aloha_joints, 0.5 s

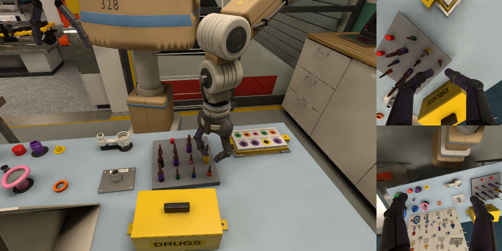R joints 130 17 -99 123 -71 34 109, 282 -131 347, 0 0 -100, 0 100 0, 126, tips 0 -74 146, 0 74 147. L joints 94 34 -119 87 -63 5 24, 417 306 107, -1 0 -100, 49 87 0, 22, tips 0 19 146, 0 -19 146. Torso joints 637. Base. Camera 786 295 505, -77 -11 -63, -15 99 1
[1.636, 0.590, -2.085, 1.512, -1.098, 0.080, 0.415, 0.17, 0.000, 0.019, 0.146, 0.000, -0.019, 0.146, 2.274, 0.300, -1.729, 2.146, -1.232, 0.585, 1.894, 1.00, 0.000, -0.074, 0.146, 0.000, 0.074, 0.147, 0.637, 0.000, 0.000, 0.000]

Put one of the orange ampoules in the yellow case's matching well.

[1.473, 0.533, -2.111, 1.348, -0.975, 0.036, 0.338, 0.17, 0.000, 0.019, 0.146, 0.000, -0.019, 0.147, 2.274, 0.301, -1.728, 2.147, -1.232, 0.585, 1.895, 1.00, 0.000, -0.074, 0.146, 0.000, 0.074, 0.147, 0.637, 0.000, 0.000, 0.000]
